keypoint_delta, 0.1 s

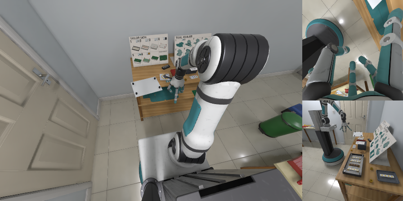R 191 625 526, 0 100 0, 98 0 19, 36, tips 0 -26 147, 109 -35 133, 15 21 147, -15 21 146, -113 -36 129. Base. Head -11 55. Camera 1547, 0 82 57, 100 0 0

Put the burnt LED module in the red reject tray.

R499500500496500499505500501t500501500i503499496m500500500r500500500l500500500 B522454501
